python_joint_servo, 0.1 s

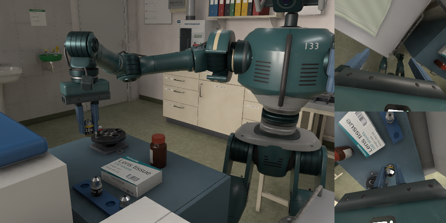R joints 72 63 -52 80 77 -109 -43, 486 -455 129, 1 0 -100, 82 -57 1, 23. L joints 126 27 -105 80 -59 98 -129, 484 133 284, 0 0 -100, 0 -100 0, 110. Torso joints 429. Base. Camera 1029 -10 381, -88 -36 -30, -38 92 0
right.servo_j([1.252, 1.097, -0.915, 1.402, 1.352, -1.896, -0.745])
right.gripper.move(0.023)
left.servo_j([2.197, 0.472, -1.836, 1.400, -1.033, 1.703, -2.251])
left.gripper.move(0.110)
torso.move(0.429)
base.move(0.000, 0.000, 0.000)

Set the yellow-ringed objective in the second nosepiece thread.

right.servo_j([1.239, 1.254, -0.954, 1.525, 1.452, -1.854, -1.205])
right.gripper.move(0.018)
left.servo_j([2.199, 0.471, -1.836, 1.398, -1.033, 1.706, -2.252])
torso.move(0.427)
